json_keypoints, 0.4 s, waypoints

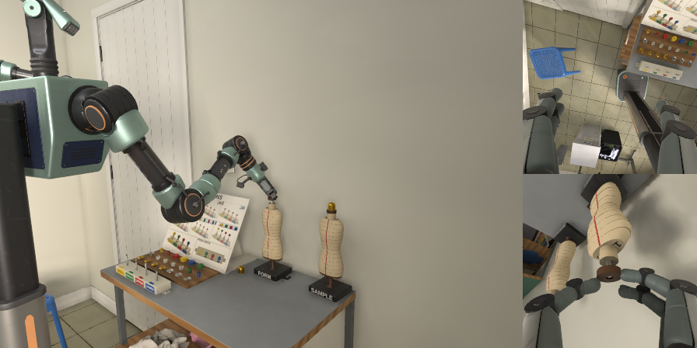R 597 -414 298, 40 -45 -80, 78 63 3, 22, tips 0 -20 129, 12 21 131, -12 18 130. L 314 327 488, 0 0 -100, 0 -100 0, 126, tips 0 75 145, 12 -74 147, -12 -74 147. Base. Camera -498 -995 591, 85 50 -16, 50 -87 -2
{"right": {"points": [549.7, -359.9, 393.7, 580.9, -427.1, 297.0, 613.8, -400.4, 298.4], "thumb": [0.0, -20.2, 129.4], "index": [11.5, 20.5, 130.6], "middle": [-11.5, 18.0, 129.8]}, "left": {"points": [314.4, 326.8, 607.5, 314.2, 253.7, 487.5, 314.2, 399.8, 487.5], "thumb": [0.0, 75.1, 145.4], "index": [11.5, -74.1, 146.5], "middle": [-11.5, -74.1, 146.5]}, "base": [0.0, 0.0, 0.000]}

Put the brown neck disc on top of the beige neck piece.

{"right": {"points": [550.0, -360.2, 383.3, 582.9, -425.7, 286.5, 612.5, -401.7, 287.8], "thumb": [0.0, -18.1, 128.1], "index": [11.5, 17.1, 129.7], "middle": [-11.5, 17.4, 130.5]}, "left": {"points": [314.5, 326.1, 607.6, 314.3, 253.1, 487.6, 314.3, 399.2, 487.7]}, "base": [0.0, -0.1, 0.000]}
